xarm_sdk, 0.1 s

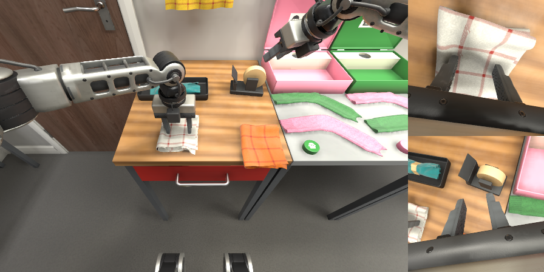R 598 -194 995, 53 31 -79, 44 -90 -5, 34. L 481 79 817, 0 0 -100, 1 -100 0, 56. Base. Head 0 52. Camera 115 0 1251, 62 0 -79, 0 -100 0
right.set_servo_cartesian([597.6, -193.5, 995.0, -176.1, -37.8, 23.8])
right.set_gripper_position(259)
left.set_servo_cartesian([481.5, 79.5, 816.7, 180.0, 0.0, 0.3])
left.set_gripper_position(433)
base.move(0.0, 0.0, 0.0)
head.move(0.0, 52.0)

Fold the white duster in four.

right.set_servo_cartesian([597.8, -193.5, 995.0, -176.1, -37.8, 23.8])
left.set_servo_cartesian([477.1, 68.4, 813.7, 180.1, 0.1, 0.2])
left.set_gripper_position(434)
